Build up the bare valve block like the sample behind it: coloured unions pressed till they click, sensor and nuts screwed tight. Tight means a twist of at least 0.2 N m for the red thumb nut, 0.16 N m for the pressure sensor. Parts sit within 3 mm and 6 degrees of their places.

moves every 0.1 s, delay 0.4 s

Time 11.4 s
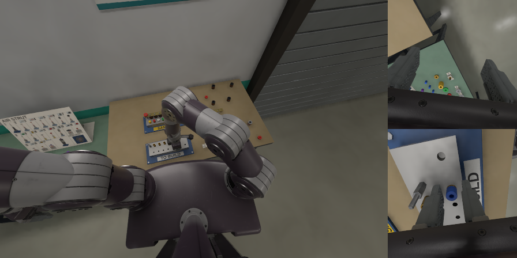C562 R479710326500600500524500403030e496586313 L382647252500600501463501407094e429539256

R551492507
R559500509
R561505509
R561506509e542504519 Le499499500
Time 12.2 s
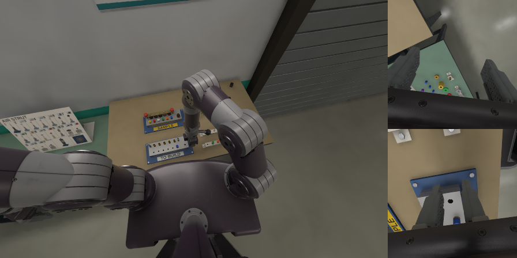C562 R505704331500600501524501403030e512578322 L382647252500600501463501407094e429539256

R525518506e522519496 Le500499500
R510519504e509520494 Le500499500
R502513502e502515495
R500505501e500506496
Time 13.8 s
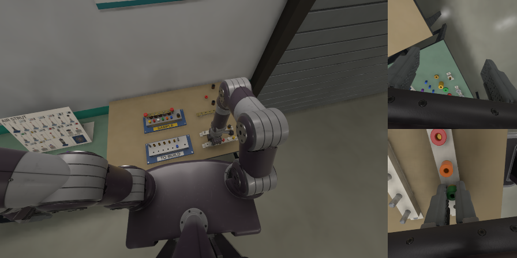C562 R536715336500600500524500403015e538589327 L381646252500600500463500407094e428538256

R448480491e459482481
R438486489
R434490487
R433490488
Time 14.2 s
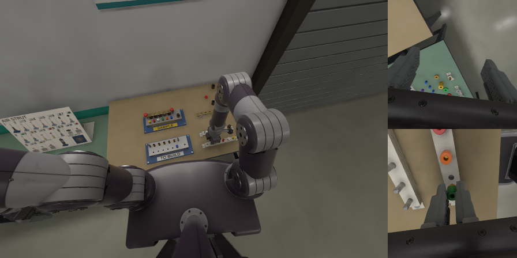C562 R533710335500600500524500403015e536583326 L381646252500600500463500407094e428538256

R433490488
R432490488
R434495488
R436501489
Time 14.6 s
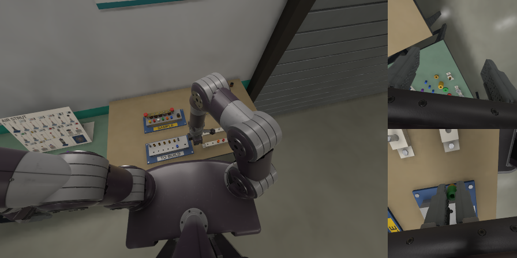C562 R504702330501600500524500403015e517578318 L382646252500600500463500407094e429538256

R452510492
R472518495
R489515498
R498506500
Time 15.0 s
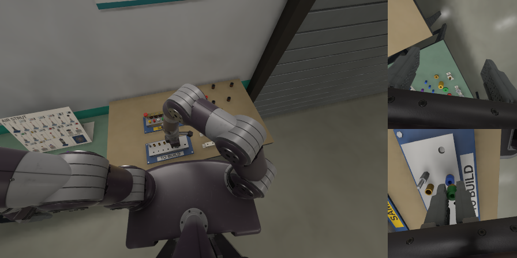C562 R475699325501600500524500403015e501579308 L382646252500600500463500407094e429538257

R500501500
hold
hold
R501501499
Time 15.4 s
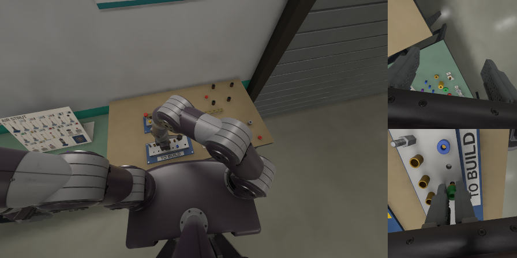C562 R464705323500600500524500403014e493587305 L382646252500600501463500407094e429538256

R501504499
R501507499
R502507500
R502505500
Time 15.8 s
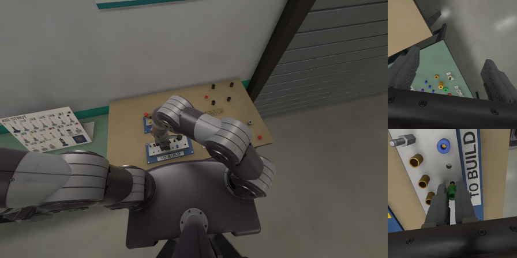C562 R464705323500600500524500403014e493587305 L382646252500600501463501407094e429538256

hold
hold
hold
R500504499
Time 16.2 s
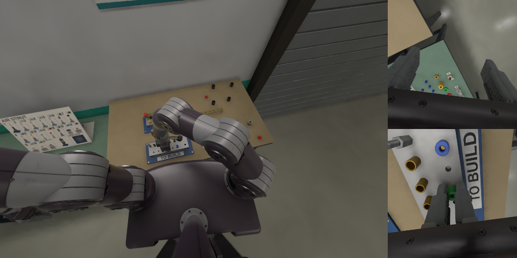C562 R464708323500600500524500403014e492589306 L382646252500600501463500407094e429538256

R500509499
R500510500
R500511499
R500505499
R500499499
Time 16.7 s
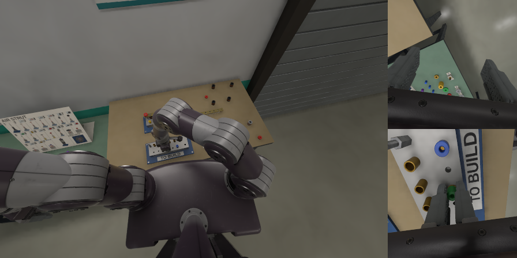C562 R464710323500600500524500403014e492591306 L382646252500600501463500407094e429538256

R500498499
hold
hold
hold
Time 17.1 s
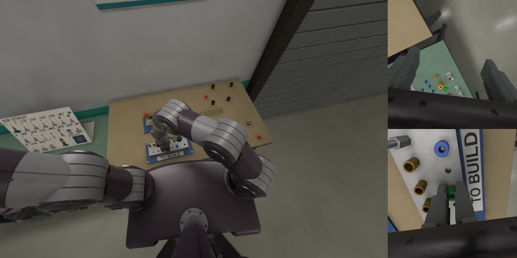C562 R463710323500600500524500403014e491591307 L381646252500600501463501407094e428538257

R501499499500500500500
hold
hold
hold
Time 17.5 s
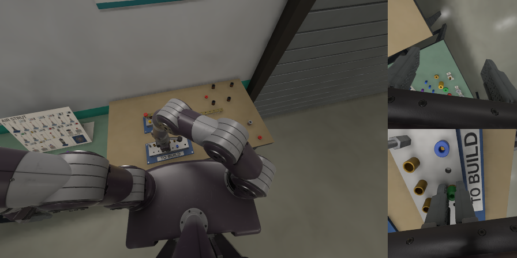C562 R464710323500600500524500403014e492591306 L382646252500600500463500407094e429538256

hold
hold
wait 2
R501499499500500500516
hold
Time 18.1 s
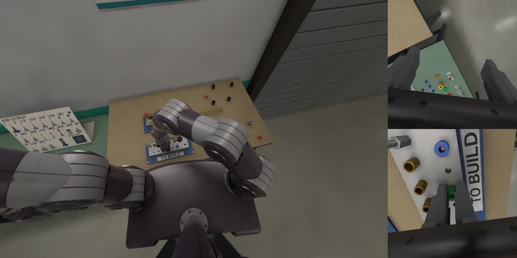C562 R464710323501600500524500403014e492591306 L382646252500600500463500407094e429538256

hold
R501493500
R501484501500500501500
R515481503
R539483506
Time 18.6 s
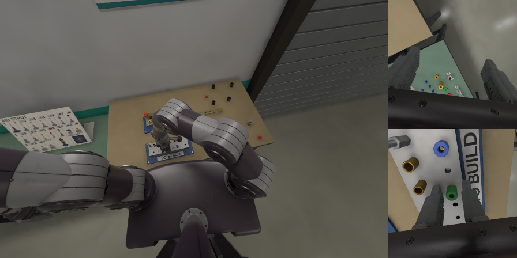C562 R464710323501600500524500403030e492591306 L382646252500600501463501407094e429538256

R557490510
R566499511
R569504511
R570505512
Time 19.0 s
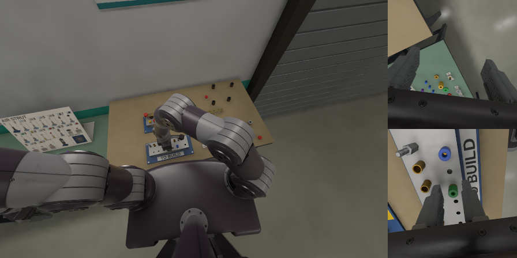C562 R469703324500600501524501403030e495585306 L382646252500600501463501407094e429538256

R571505512
R570505511
R569506511e552505514 Le500499500
R567506512e556508504 Le500499500
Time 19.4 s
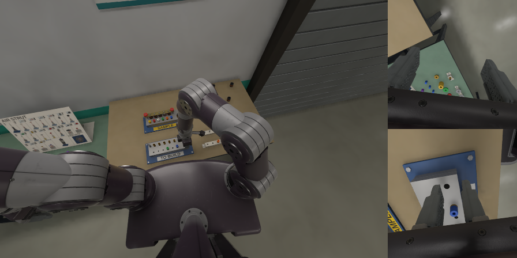C562 R497703329499600500524500403030e508579313 L382646252500600501463501407094e429538256

R558509511e550511501 Le500499500
R547514508e539514505
R530518506e525518504 Le501500500
R513520503e511521499 Le500499500
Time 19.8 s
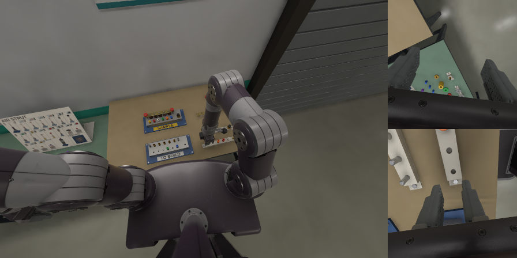C562 R527706334500600500524500403030e529579323 L382646252500600501463501407094e428538256

R503514501e503514499
R501506499e500507499
R501501499500500500500
R501499500
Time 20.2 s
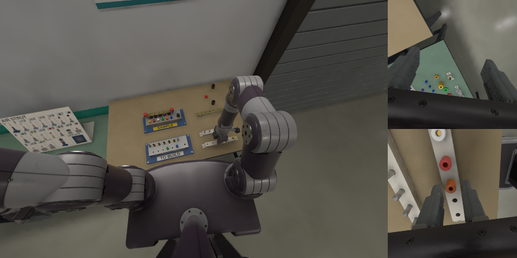C562 R544712338500600500524500403030e545585326 L381646252500600501463501407094e428538256

hold
hold
hold
R501500499500500500470
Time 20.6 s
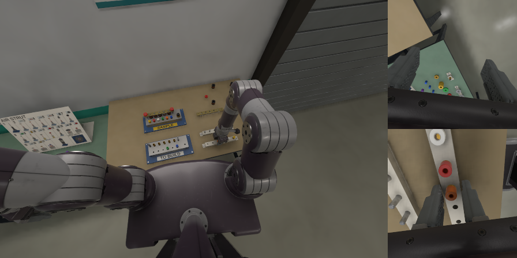C562 R545714338500600500524500403030e546589325 L382645252500600501463501407094e429537256

hold
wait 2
R500498499
R500490499
R496482499
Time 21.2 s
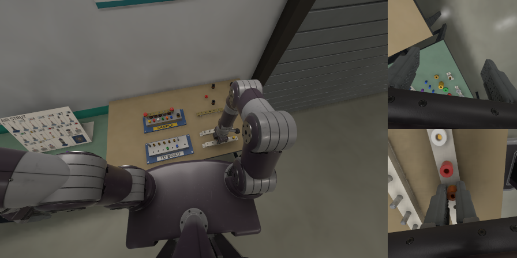C562 R545714338500600500524500403015e546589325 L381645252500600501463500407094e429537256

R476477495
R455477492
R441482490
R434487488
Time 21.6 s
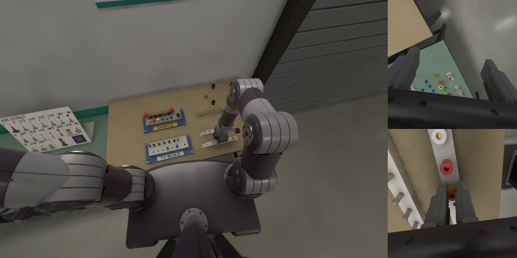C562 R544712338500600500524500403015e546587324 L381645252500600500463500407094e428537256

R432490488
R432491488
R432491488
R432492488
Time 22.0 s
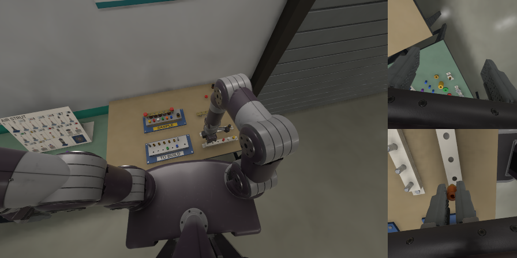C562 R523703334501600501524500403015e533579319 L381645252500600500463500407094e429537256

R433497489
R440504490
R460514493
R482518497
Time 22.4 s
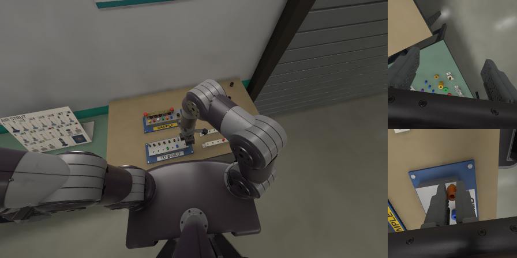C562 R497699329501600501524500403015e514577310 L382645252500600500463500407094e429537256

R494512499
hold
hold
R500499500
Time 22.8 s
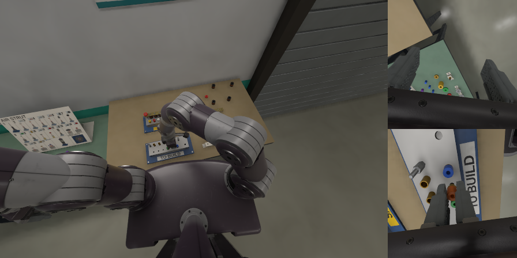C562 R473703325501600500524500403015e501583305 L382646252500600501463501407094e430537257

hold
hold
hold
R501499501
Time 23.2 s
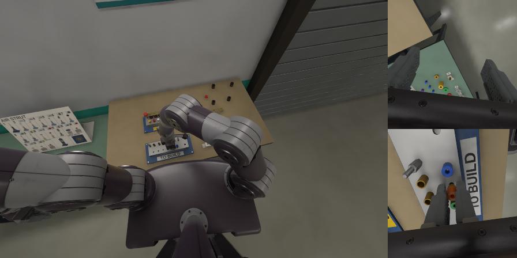C562 R471705324500600500524500403015e499586306 L382645252500600501463500407094e429537256

hold
hold
hold
R501501499
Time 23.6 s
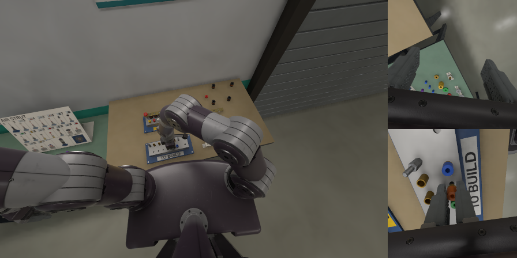C562 R471705324500600500524500403015e499586306 L382645252500600501463501407094e429537256

R502504499
R502507500
R501508500
R501505500
hold
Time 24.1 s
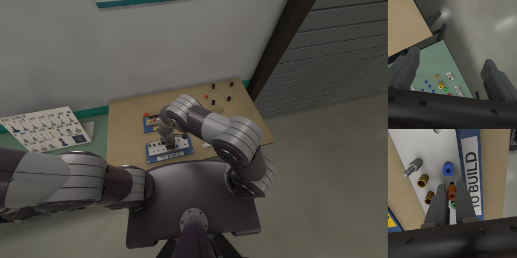C562 R471705325500600500524500403015e499586306 L382645252500600501463501407094e429537256

hold
hold
hold
R501505500
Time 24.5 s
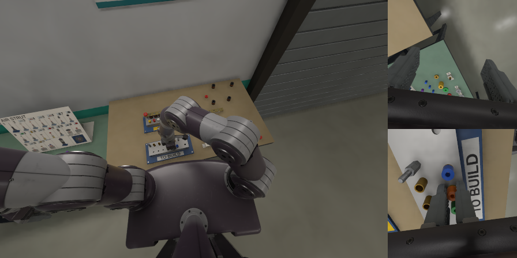C562 R471708325500600500524500403015e498589306 L382645252500600501463501407094e429537256

R500510500
R500510500
R501511500
R501506500
R501499500
R501498500
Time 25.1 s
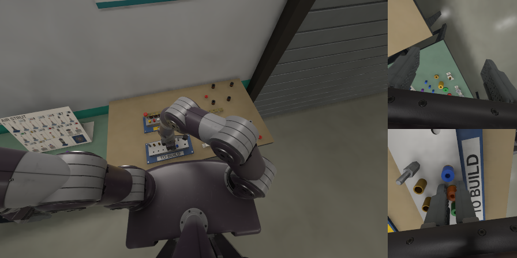C562 R471709325500600500524500403015e497590307 L382645252500600501463501407094e429537257

hold
hold
hold
R501499500
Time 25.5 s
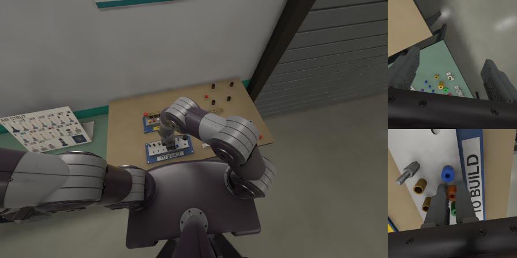C562 R471709324500600500524500403015e498590306 L382646252500600501463501407094e429537256

hold
hold
hold
R501499500500500500515
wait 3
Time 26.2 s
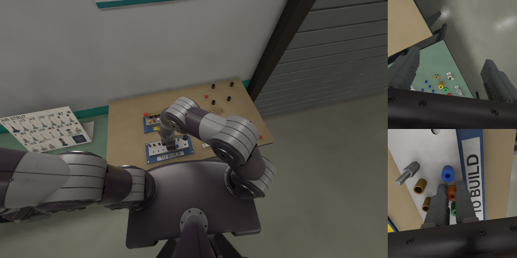C562 R471709325500600500524500403015e498590307 L382645252500600501463501407094e429537256

hold
R501492499
R502482500
R520480503
R544485507
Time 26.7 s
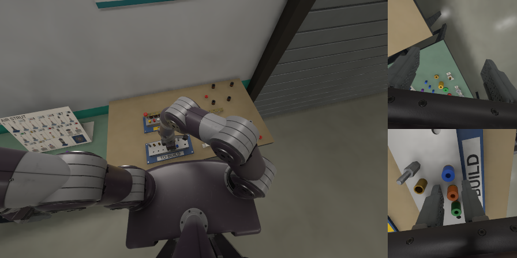C562 R471709325500600500524500403030e498590306 L382645252500600501463500407094e429537256

R560493511
R569500513
R571504512
R571505512
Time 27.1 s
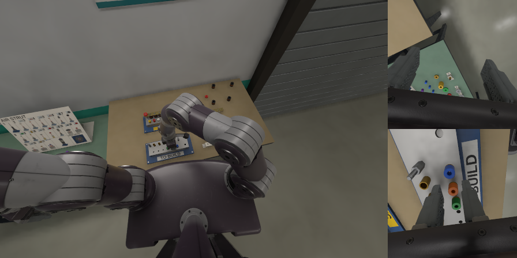C562 R475703325500600500524500403030e502584306 L382645252500600501463501407094e429537257

R570505512
R571505511
R570506511
R569507511
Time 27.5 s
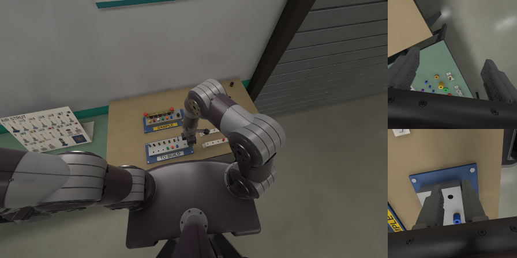C562 R503702331499600500524500403030e517579314 L382645252500600501463501407094e429537256

R558511510
R546516508
R528519504
R511520501
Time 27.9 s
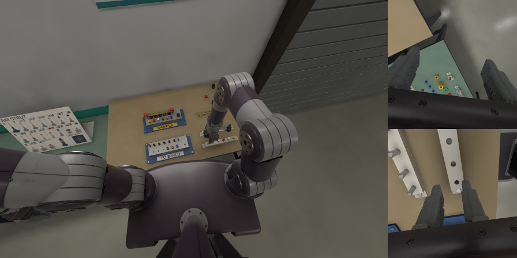C562 R533704337499600500524500403030e538579322 L382645252500600501463501407094e429537256

R503513500
hold
hold
R501500499
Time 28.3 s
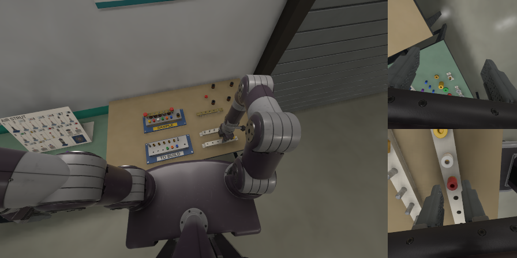C562 R552711340499600500524500403030e552585326 L381645252500600501463501407094e428537256

hold
hold
R500500500500500500470
hold
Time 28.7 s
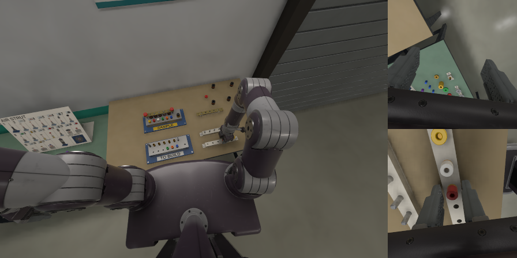C562 R553714340500600500524500403030e553589327 L381645252500600501463500407094e429537256

hold
hold
R501496500
R501488500
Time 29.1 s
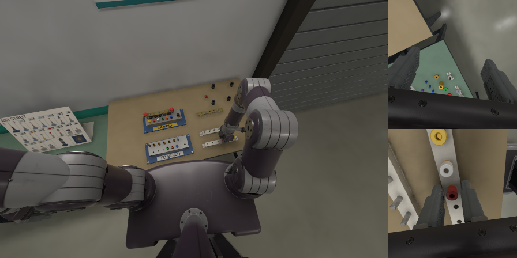C562 R553714340500600500524500403015e553589327 L381645252500600501463500407094e428537256

R493480498
R474474494e478477485
R454474491
R440483488
